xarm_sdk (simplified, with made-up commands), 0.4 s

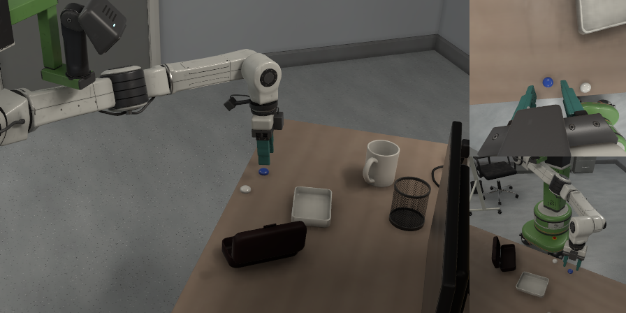R 678 602 818, 9 2 -100, 28 -96 0, 50. Camera 1301 -828 1765, -38 76 -52, 89 46 2
arm.set_servo_cartesian([677.8, 601.9, 818.0, 179.8, -5.1, 16.2])
arm.set_gripper_position(454)

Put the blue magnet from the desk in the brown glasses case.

arm.set_servo_cartesian([677.5, 601.9, 814.4, 179.9, -5.1, 16.2])
